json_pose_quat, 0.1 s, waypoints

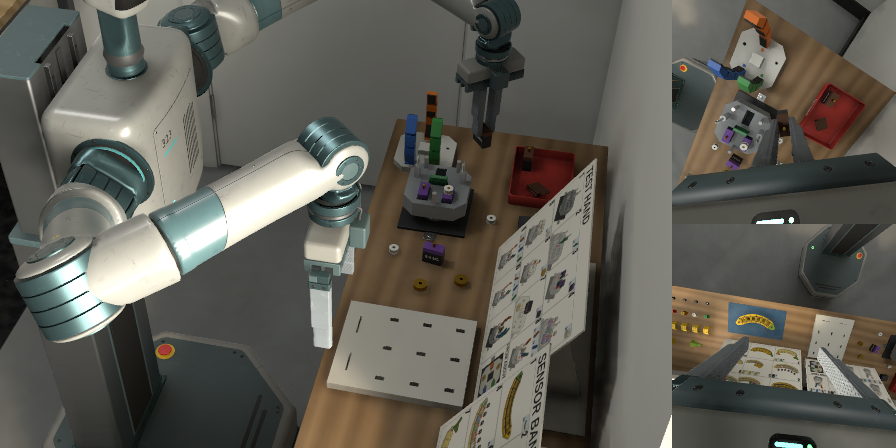R 484 -359 414, 0 0 -100, 0 100 0, 128. L 622 403 159, -1 -1 -100, 80 60 -1, 19. Base. Camera 702 -1270 1435, -17 71 -68, 98 22 -1
{"right": {"position": [0.484, -0.359, 0.414], "rotation": [0.001, 0.000, -1.000, 0.000], "gripper": 0.128}, "left": {"position": [0.622, 0.403, 0.159], "rotation": [0.001, -0.446, -0.895, 0.005], "gripper": 0.019}, "base": [0.000, 0.000, 0.000]}

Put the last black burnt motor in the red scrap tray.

{"right": {"rotation": [0.000, 0.001, -1.000, 0.000]}, "left": {"position": [0.662, 0.425, 0.151], "rotation": [-0.001, -0.319, -0.948, 0.001], "gripper": 0.000}, "base": [-0.001, 0.000, 0.001]}
